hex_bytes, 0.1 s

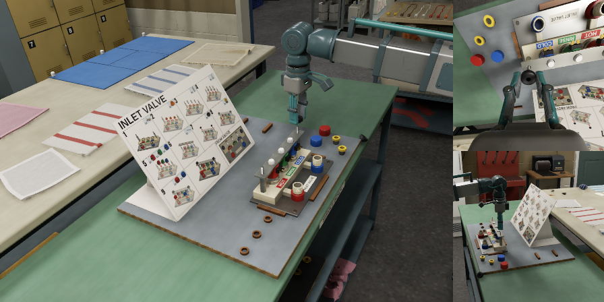R 158 544 1001, 0 100 0, -67 1 -74, 28. Camera 709, -5 54 84, 100 9 0

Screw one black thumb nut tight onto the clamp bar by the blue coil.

7FC801810800800800D33
